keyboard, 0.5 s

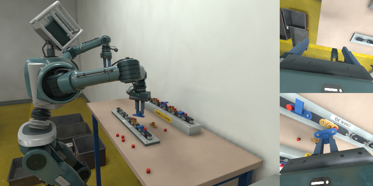R 0 376 1052, 0 100 0, -89 0 45, 19. L -251 187 1527, 0 100 0, 42 0 -91, 110. Base. Camera 1316, 0 25 97, 100 0 0

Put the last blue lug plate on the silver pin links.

R> a46 f4 w66 e30 x19
